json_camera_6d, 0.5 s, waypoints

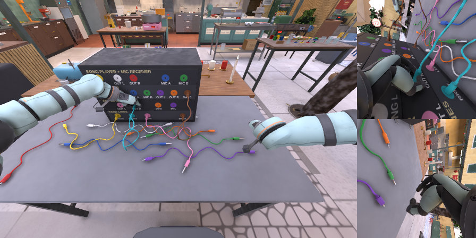R 332 68 502, 53 55 65, -4 -75 66, 14, tips 14 21 90, 14 58 91, 5 37 62. L -226 -62 625, 5 32 94, -100 3 4, 2, tips 18 -29 89, 16 -49 92, 6 -38 52. Base. Head 0 35. Camera 523, 0 -71 -71
{"right": {"position": [0.332, 0.068, 0.502], "rotation": [-0.850, 0.373, 0.372, -0.038, -0.748, 0.663], "gripper": 0.014, "thumb": [0.014, 0.021, 0.090], "index": [0.014, 0.058, 0.091], "middle": [0.005, 0.037, 0.062]}, "left": {"position": [-0.226, -0.062, 0.625], "rotation": [0.018, 0.946, -0.325, -0.999, 0.033, 0.040], "gripper": 0.002, "thumb": [0.018, -0.029, 0.089], "index": [0.016, -0.049, 0.092], "middle": [0.006, -0.038, 0.052]}, "base": [0.000, 0.000, 0.000], "head": [0.000, 0.609]}

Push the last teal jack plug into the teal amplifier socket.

{"right": {"position": [0.332, 0.068, 0.505], "rotation": [-0.850, 0.374, 0.371, -0.038, -0.746, 0.665], "gripper": 0.014, "thumb": [0.014, 0.021, 0.090], "index": [0.014, 0.058, 0.092], "middle": [0.005, 0.036, 0.062]}, "left": {"position": [-0.227, -0.063, 0.625], "rotation": [0.029, 0.945, -0.324, -0.998, 0.043, 0.035], "gripper": 0.000, "thumb": [0.017, -0.030, 0.089], "index": [0.016, -0.048, 0.092], "middle": [0.006, -0.038, 0.052]}, "base": [0.000, 0.000, 0.000], "head": [-0.002, 0.608]}
